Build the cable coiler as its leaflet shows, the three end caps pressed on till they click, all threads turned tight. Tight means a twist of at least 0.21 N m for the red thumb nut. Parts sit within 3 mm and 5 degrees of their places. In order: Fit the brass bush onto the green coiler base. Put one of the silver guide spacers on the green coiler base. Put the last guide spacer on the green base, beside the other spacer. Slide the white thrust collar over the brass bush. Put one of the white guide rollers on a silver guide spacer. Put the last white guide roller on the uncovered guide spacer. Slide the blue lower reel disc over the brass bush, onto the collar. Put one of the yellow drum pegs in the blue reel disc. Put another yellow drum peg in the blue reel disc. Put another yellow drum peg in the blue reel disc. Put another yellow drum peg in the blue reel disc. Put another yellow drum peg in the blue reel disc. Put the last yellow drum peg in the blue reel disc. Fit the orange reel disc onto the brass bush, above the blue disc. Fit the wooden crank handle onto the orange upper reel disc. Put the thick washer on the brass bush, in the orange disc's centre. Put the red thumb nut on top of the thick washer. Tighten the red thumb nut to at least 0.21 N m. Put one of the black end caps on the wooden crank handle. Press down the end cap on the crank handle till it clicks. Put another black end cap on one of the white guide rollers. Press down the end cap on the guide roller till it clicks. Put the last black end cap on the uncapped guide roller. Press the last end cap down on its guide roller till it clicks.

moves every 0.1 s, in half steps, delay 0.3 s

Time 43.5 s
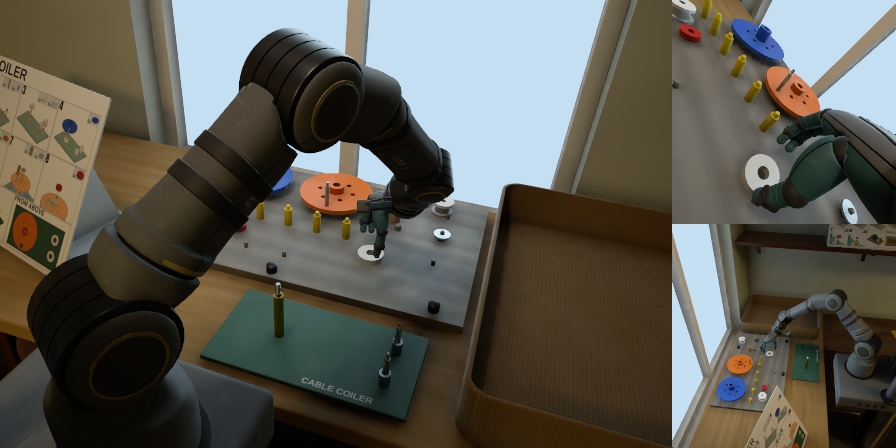C535 R522640443488599501483497598053t513507605i520572605m506572605e495548370

R500508500
R500524500
R500534500t500505500i500495500m500495500
R500538500
R500528500i500495500m500495500
R500518500t500504500i500495500m500495500
Rt500504500i500495500m500495500
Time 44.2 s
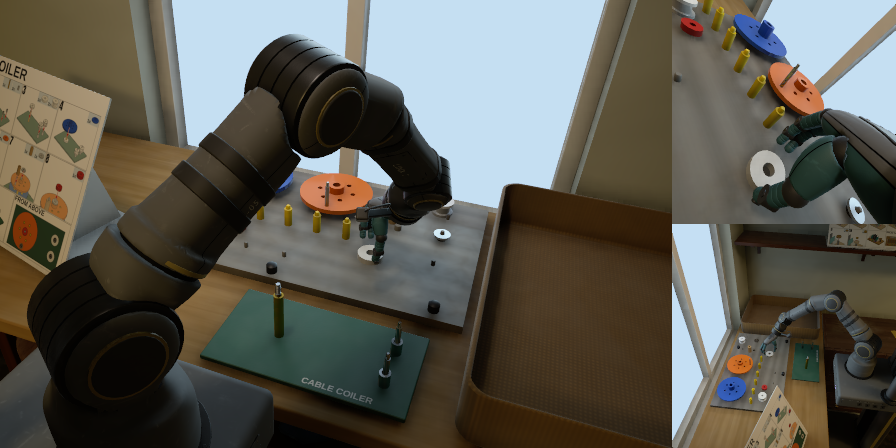C535 R522643443488599501483497598048t513509605i520570605m506570605e496549370

Rt500504500i500495500m500495500
Rt500501500i500495500m500495500
Ri499499500m500499500
Rt500506499i499498499m500499499
Rt500508499m500499499
Rt500509499i500497500m500497500
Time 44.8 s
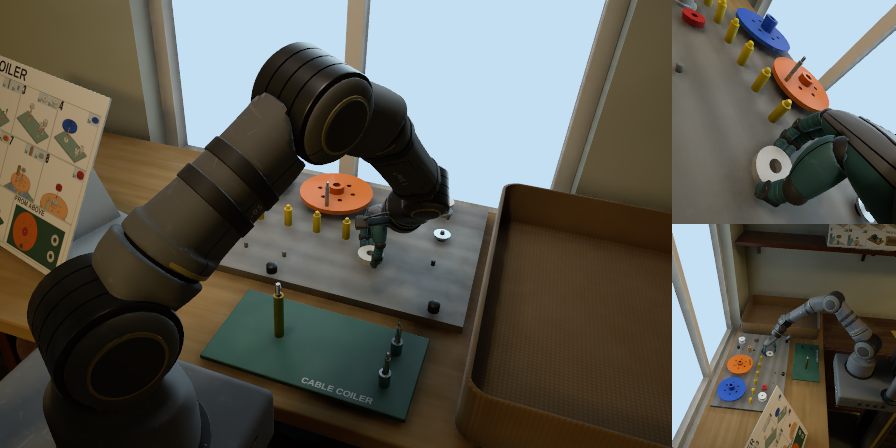C535 R522646443488599501483497599038t513512605i521563605m506563605e498551371

R500492500t500508499m500497500
R500478500i500496500
R496458493500498500500m500496499
R485440481500494500500
R468430458499486501500
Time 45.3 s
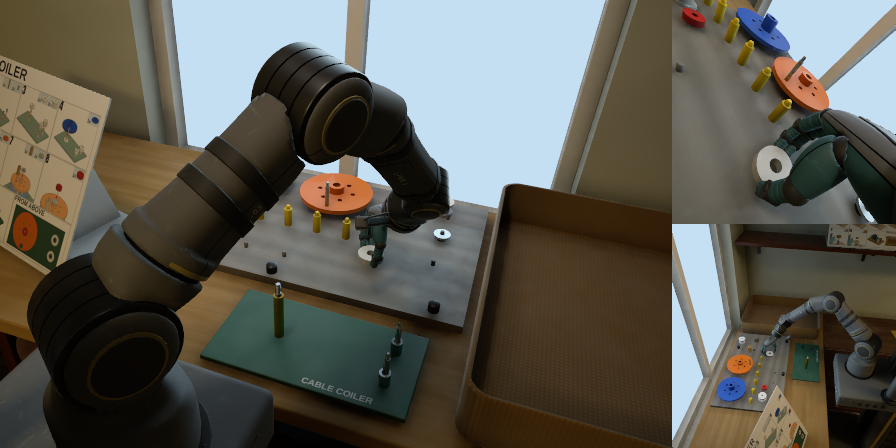C535 R522646443488599500483497599037t513513605i520563605m506563605e498551371

R450428436500476500500
R435430418500466500500
R426436407500460500500
R421442400499456501500
R419448397499454501500
